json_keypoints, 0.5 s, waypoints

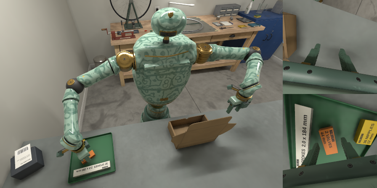R 422 -533 41, -1 -1 -100, -85 -52 1, 58. L 341 386 142, 1 4 -100, -6 100 4, 51. Base. Camera 751 -244 824, -69 9 -72, 16 99 -3
{"right": {"points": [423.3, -531.5, 161.0, 455.1, -512.3, 40.4, 388.8, -552.9, 41.6]}, "left": {"points": [339.8, 381.4, 261.5, 339.0, 421.1, 142.8, 342.9, 350.5, 140.3]}, "base": [0.0, 0.0, 0.000]}

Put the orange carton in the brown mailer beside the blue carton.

{"right": {"points": [422.9, -531.8, 144.3, 454.9, -512.8, 23.8, 388.7, -553.4, 24.8]}, "left": {"points": [339.7, 381.8, 261.4, 338.8, 421.5, 142.8, 342.8, 351.0, 140.2]}, "base": [0.1, -0.1, 0.000]}
